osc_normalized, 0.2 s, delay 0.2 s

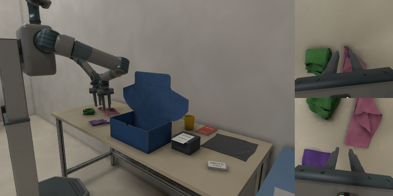R 514 -6 74, 5 0 -100, 100 -5 5, 37. L 540 225 53, 4 -4 -100, 98 20 3, 36. Base. Camera -204 -1446 528, 61 76 -23, 78 -62 0

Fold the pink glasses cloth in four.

[0.016, 0.030, -0.032, -0.009, -0.007, 0.001, 0.43, -0.001, -0.006, -0.009, 0.020, -0.011, -0.116, 0.44, 0.000, 0.000, 0.000]
